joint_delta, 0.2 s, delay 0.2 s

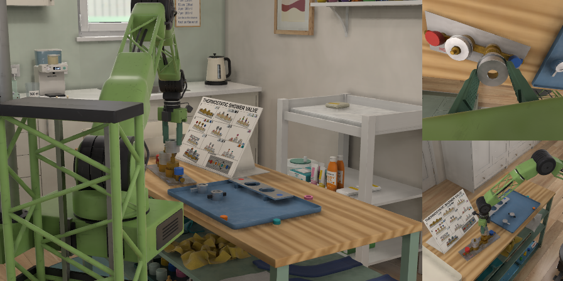R joints -16 56 75 0 50 32, 1000 266 136, 0 0 -100, -28 -96 0, 55. Torso joints 726. Base. Camera -1147 -697 628, 92 34 -20, 35 -94 0

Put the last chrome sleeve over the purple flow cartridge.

R500518505500478500491 B500500500
